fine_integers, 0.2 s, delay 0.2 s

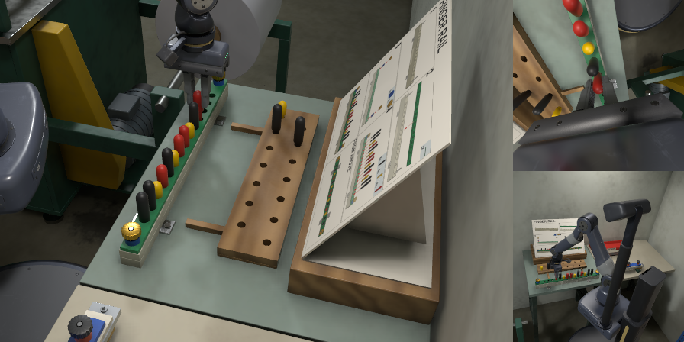R 456 118 89, 0 -1 -100, -92 40 -1, 17. Base. Camera 389 -804 745, 15 72 -67, 99 -16 4
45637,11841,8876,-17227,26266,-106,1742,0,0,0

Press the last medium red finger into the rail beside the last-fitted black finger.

45565,11747,6213,-17220,26257,-108,867,-16,-1,-1
